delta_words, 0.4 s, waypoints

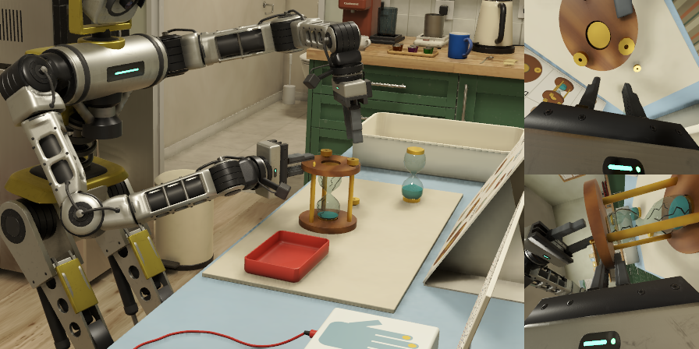R 111 512 1775, 79 0 62, 0 100 0, 12. L 210 457 1804, 17 98 -4, -15 6 99, 40. Base. Camera 1451, 1 29 96, 100 -3 0

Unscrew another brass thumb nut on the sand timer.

R up 1 tipaway 0 close 12 L left 6 down 7 near 58 tipaway 6 cw 42 tipleft 7 B500500500
